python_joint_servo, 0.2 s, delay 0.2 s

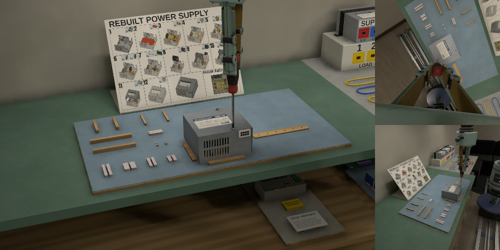R joints 7 37 76 1 67 9, 901 -96 283, 0 1 -100, -27 -96 -1, 30. Torso joints 67. Base. Camera 914 1264 816, 7 -89 -46, -100 -6 -3
arm.servo_j([0.114, 0.645, 1.334, 0.012, 1.163, 0.151])
arm.gripper.move(0.030)
torso.move(0.067)
base.move(0.000, 0.000, 0.000)

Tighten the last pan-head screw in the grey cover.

arm.servo_j([0.111, 0.635, 1.357, 0.000, 1.134, 0.818])
arm.gripper.move(0.021)
